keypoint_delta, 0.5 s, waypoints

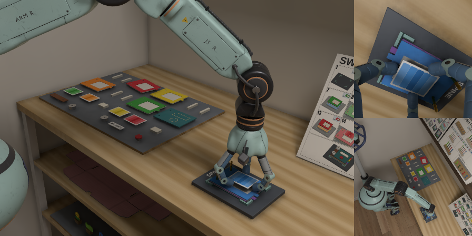R 169 550 776, 1 100 -1, -70 1 71, 51, tips 0 -34 137, 29 17 136, -29 17 136. Base. Camera 580, 1 44 90, 100 -2 0

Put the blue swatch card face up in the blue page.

R501504500497499504503499497t500501500i499500500m501500499
